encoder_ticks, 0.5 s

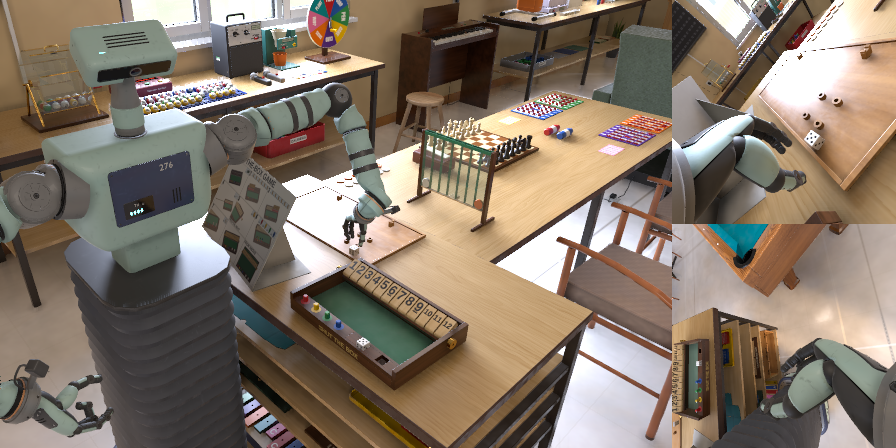R joints 32 78 -33 94 147 -84 88, 420 -293 262, -33 91 -27, 53 -6 -85, 28, tips 13 11 104, 13 67 105, 5 37 62. L joints 53 102 -105 104 -109 83 -22, 149 562 91, 0 0 -100, 99 -13 0, 35, tips 13 -15 105, 20 -64 106, 6 -63 106. Torso joints 334. Base. Camera 1163 -469 973, -63 59 -50, 68 73 1
2411,2936,1677,3119,3725,1090,3049,28,13,11,104,13,67,105,5,37,62,2647,3203,852,3226,813,2987,1793,35,13,-15,105,20,-64,106,6,-63,106,334,0,0,2048

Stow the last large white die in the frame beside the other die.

2412,2935,1676,3117,3725,1089,3049,29,13,11,104,13,67,105,5,37,63,2549,3159,833,3089,967,2867,1770,36,13,-15,105,20,-63,106,6,-63,106,334,0,0,2048
